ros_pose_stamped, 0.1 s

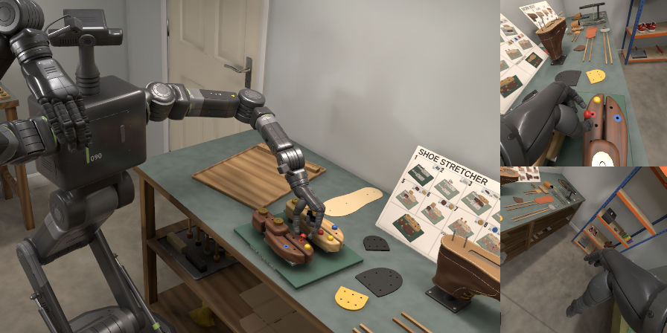R 422 -305 578, 0 0 -100, 100 0 0, 96, tips 15 -12 123, 21 106 124, 4 106 125, -13 107 122, -28 104 102. L 539 348 96, 12 -43 -89, -96 -26 0, 15, tips 15 -26 124, 15 -67 125, 6 -43 74, -10 -40 66, -21 -39 60. Base. Camera 1285 -775 1022, -58 67 -47, 73 68 6
right_pose: {position: {x: 0.4224, y: -0.3055, z: 0.5782}, orientation: {x: -0.707, y: -0.707, z: 0.001, w: 0.000}}
right_gripper: {position: 0.0960}
right_thumb: {thumb_x: 0.0150, thumb_y: -0.0120, thumb_z: 0.1231}
right_index: {index_x: 0.0211, index_y: 0.1057, index_z: 0.1242}
right_middle: {middle_x: 0.0040, middle_y: 0.1063, middle_z: 0.1253}
right_ring: {ring_x: -0.0125, ring_y: 0.1067, ring_z: 0.1216}
right_little: {little_x: -0.0281, little_y: 0.1044, little_z: 0.1022}
left_pose: {position: {x: 0.5386, y: 0.3481, z: 0.0963}, orientation: {x: 0.773, y: -0.591, z: 0.183, w: 0.140}}
left_gripper: {position: 0.0146}
left_thumb: {thumb_x: 0.0150, thumb_y: -0.0257, thumb_z: 0.1243}
left_index: {index_x: 0.0150, index_y: -0.0672, index_z: 0.1249}
left_middle: {middle_x: 0.0061, middle_y: -0.0434, middle_z: 0.0743}
left_ring: {ring_x: -0.0099, ring_y: -0.0401, ring_z: 0.0663}
left_little: {little_x: -0.0213, little_y: -0.0390, little_z: 0.0598}
base: {forward: 0.0000, left: 0.0000, turn_left: 0.000}

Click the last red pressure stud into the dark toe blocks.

right_pose: {position: {x: 0.4222, y: -0.3055, z: 0.5783}, orientation: {x: -0.707, y: -0.707, z: 0.001, w: 0.001}}
left_pose: {position: {x: 0.5388, y: 0.3481, z: 0.0898}, orientation: {x: 0.773, y: -0.591, z: 0.183, w: 0.139}}
left_gripper: {position: 0.0145}
left_thumb: {thumb_x: 0.0152, thumb_y: -0.0252, thumb_z: 0.1239}
left_index: {index_x: 0.0146, index_y: -0.0678, index_z: 0.1249}
left_middle: {middle_x: 0.0055, middle_y: -0.0433, middle_z: 0.0740}
left_ring: {ring_x: -0.0100, ring_y: -0.0402, ring_z: 0.0655}
left_little: {little_x: -0.0211, little_y: -0.0390, little_z: 0.0599}
base: {forward: 0.0001, left: 0.0000, turn_left: 0.001}
